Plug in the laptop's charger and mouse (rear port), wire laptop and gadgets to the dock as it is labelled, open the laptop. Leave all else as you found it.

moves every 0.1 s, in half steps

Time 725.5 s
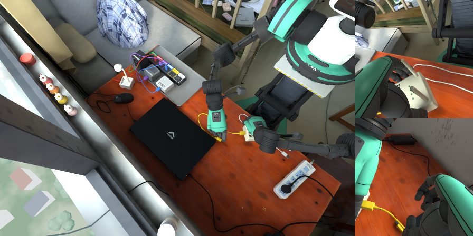C566 R546684313534594494492497400018t517524607i517569607m506543574r490540566l479539560e551674413 L582690316516599500503499400063t513492624i521414625m504414625r488414622l472415609e652654289

R472508531501536496500e497506549 L546532521501518496500
R472512531501536496500 L542534519499516497500
R472516531501536496500 L536530518499514497500
R475516528503532497500 L531526514501510498500t506441477l501503500
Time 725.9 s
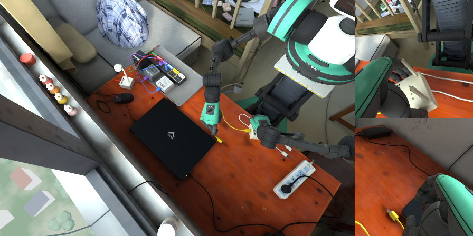C566 R539686320534593485463499407018t517524607i517569607m506543574r490540566l479539560e551676424 L592698321518598497490499400063t514492624i521414625m504414625r488414622l472415610e657658288

R481514521503524499500 L526522512501508498500
R488510513501516498500 L517516507
L510506503501502498500
Ll501504501
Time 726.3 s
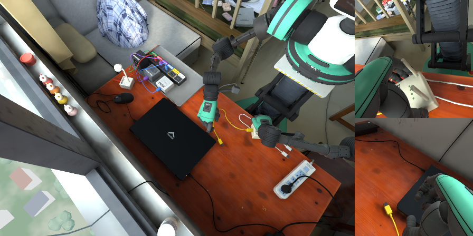C566 R536688322534593482454500411018t517524607i517569607m506543574r490540566l479539560e552677428 L595701322519598497488499401063t515492624i521414625m504414625r488415622l472416609e660660288

L500498500
hold
Re491488508
Re474464521
R500498500e465446531
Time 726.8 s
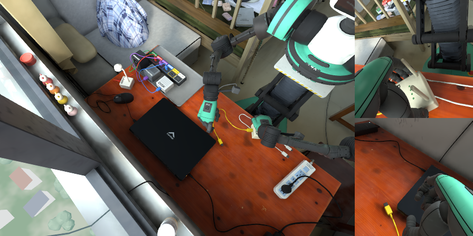C566 R537688322534593483455500411018t517524607i517569607m506543574r490540566l479539560e550674430 L595701322519598497487499401063t515492624i521414625m504414625r488415622l473416610e659660288

Re465438531
Re469438526
Re472440523
Re478442518
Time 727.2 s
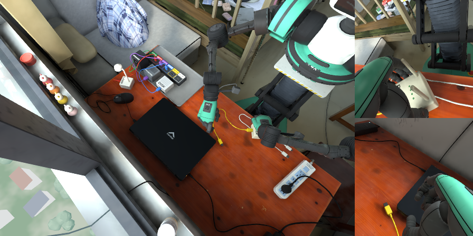C566 R537688322533593483455500411018t517524607i517569607m506543574r490540566l479539560e543661435 L595701322519598497487499401063t515492624i521414625m504414625r488415622l473416610e659660288

Re481442515
R500496500e484444512 L500498500499500502500
Re487448508
Re488448505
